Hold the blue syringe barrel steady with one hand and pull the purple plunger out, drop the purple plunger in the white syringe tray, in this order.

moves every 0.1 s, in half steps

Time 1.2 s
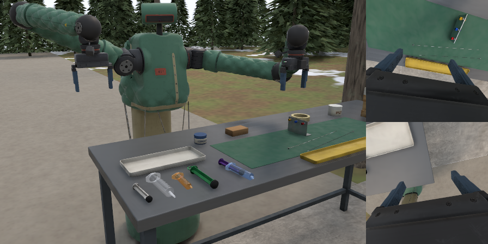C516 R417546532500600500412500452110e321474615 L615557578500600500588500548110e636551693

R501496504 L501498504
hold
R497496503
R494496502
R490496501498502501500
R488496502
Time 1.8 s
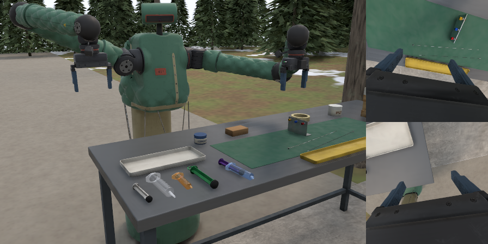C516 R416546531500600500412500453110e320475615 L615557578500600500588500548110e636551693

R485496501497504499500
R481498500497504499500e501500497
R477498500497504499500e500498500
R475498501497504499500e498502501
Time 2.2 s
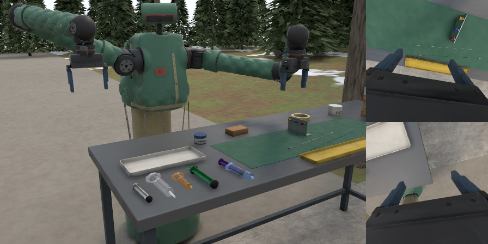C516 R412546531501600498411500455110e317476618 L615556578500600500588500548110e636551693

R472498499496504499500e496504501
R470500498496506499500e495504504
R468500499496506499500e493506505
R464502500497506497500e491510505
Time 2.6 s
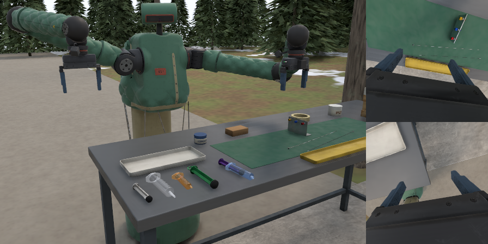C516 R405547530502600495409500459110e313479621 L615557578500600500588500548110e636551693

R464504500497506497500
R463504498496508499500
R463506498496508499500e489514504
R464508500495506498500e487516507
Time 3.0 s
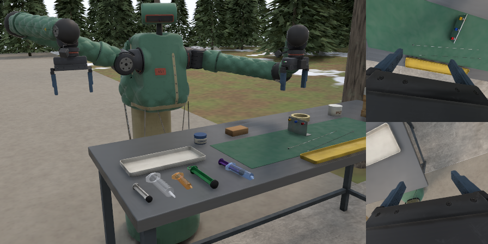C516 R398549529503600493407500463110e307484625 L615556578500600500588500548110e636551693

R462512501495506498500e486520507
R462514501495506498500e486524507
R464516500494508496500e486524507
R468518501496508495500e485528505
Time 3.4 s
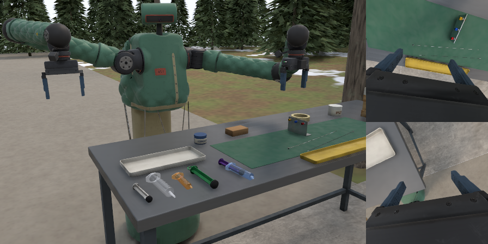C516 R390553528506599489405502468110e301491629 L615557578500600500588500548110e636551693

R470518500497506497500
R472522499495506498500
R477524500494506496500
R480526503496504495500e489544498
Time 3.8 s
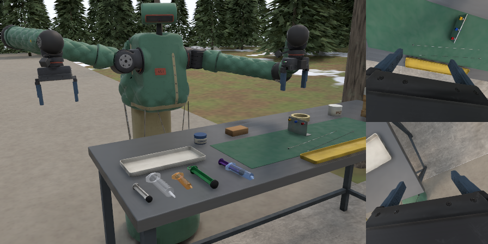C516 R384558527508599485404504472110e297499632 L615557578500600500588500548110e636551693

R485526501496504495500e489552493
R491530499496504495500e492558488
R496532499496502495500e492562488
R502532499494502496500e494574483
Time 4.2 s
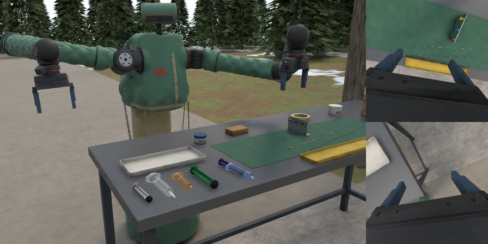C516 R382565526512598483404507474110e294507634 L615556578500600500588500548110e636551693

R510530499494502496500e498578477
R516530497494500496500e498584477
R520530497496500495500e503592471
R526528495496500495500e508588468
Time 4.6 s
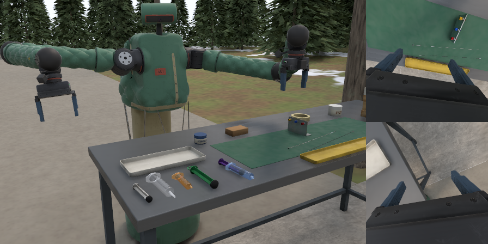C516 R385572524515597479404510475110e293517632 L616557578500600500588500548110e636551693

R531528493494498496500e513582464
R538526493494496496500e515580465
R542520493494496496500
R547520494494496496500
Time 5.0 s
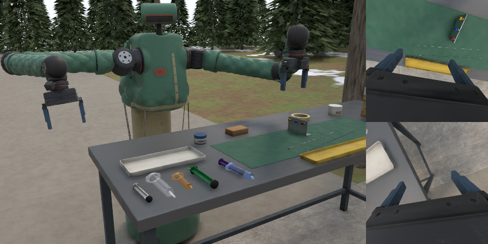C516 R392578522519595476405512472110e294529627 L615557578500600500588500548110e636551693

R550516493494496496500e524568460 Le495500487
R553514494492496496500
R565510492492494496500
R576512492492492496500e538560446
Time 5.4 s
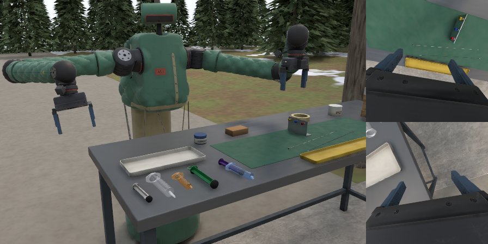C516 R403582520522594473406513469110e298538621 L615556578500600500588500548110e636551693

R567508491492494496500e536546453 L501498502
R563500492490494497500e537536455
R563500497491492499500e539534454
R565494498491492499500e541532454
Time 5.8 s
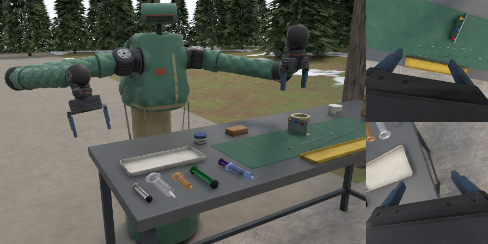C516 R417584518525592469408513463110e304544614 L615556578500600500588500548110e636551693

R564492496491494499500e543528453
R563490497493494498500e540518456
R565488498491492499500e541516456
R563486499491492499500e542518457
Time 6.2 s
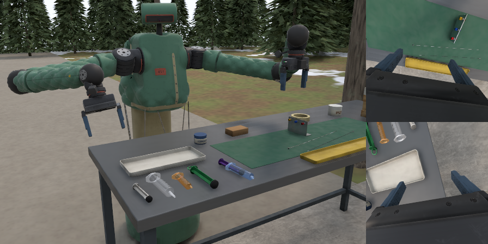C516 R431582517528589465410511458110e311547606 L615556578500600500588500548110e636551693

R560486502491492499500e541514460
R558482503491492499500e543508459
R556482501492494501500e543504459
R554482502492494501500e540504463
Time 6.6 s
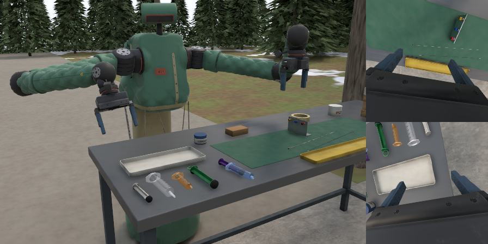C516 R443580517530587461412509453110e317548600 L615556578500600500588500548110e636551693

R552482503492494501500e537502466
R546482505492494501500e535500468
R544480505492494501500e537496468
R540480505494494500500e536496470
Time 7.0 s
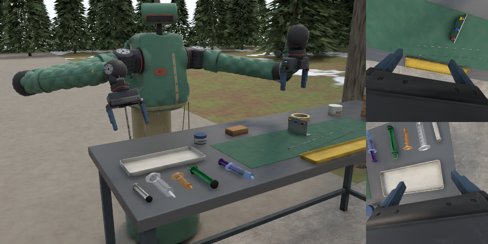C516 R453577517531585458415505448110e323546595 L615556578500600500588500548110e636551693

R538482506494494500500e531498474
R534484505494496500500e530500477
R531484504494496500500e528498477
R527484503494496500500e530496477
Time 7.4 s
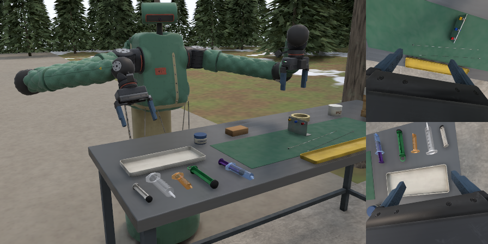C516 R461574517532583455416503445110e327545591 L615556578500600500588500548110e636551693

R523486505e525500481
R519486506496498501500e522502484
R517490505496498501500e524496483
R512494504
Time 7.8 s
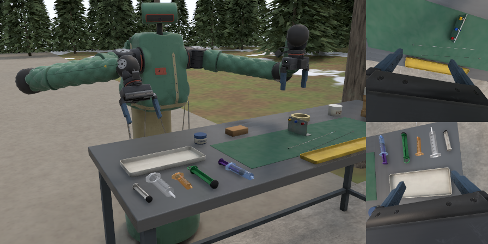C516 R465572518532582453417501444110e330543589 L615556578500600500588500548110e636551693

R510492503498498501500
hold
hold
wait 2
R501496504
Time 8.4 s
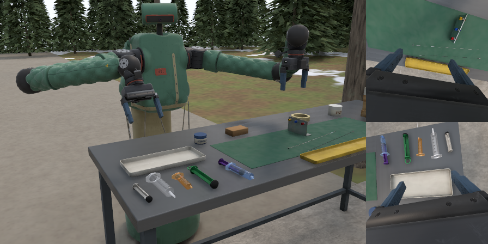C516 R466572518533582453418500443110e330543588 L615556578500600500588500548110e636551693

R502492506
hold
hold
R501496504
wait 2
